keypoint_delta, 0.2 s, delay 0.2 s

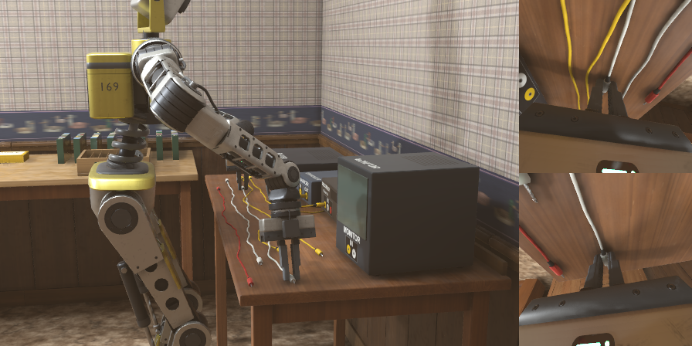R 64 475 1258, 8 95 -30, 98 -2 20, 11. L -59 475 2108, -1 95 31, -99 3 -12, 11. Base. Camera 489, 0 20 98, 100 1 0

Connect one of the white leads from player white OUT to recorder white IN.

R501479513512500503492501499 L500493500510500501489501498 B500500500
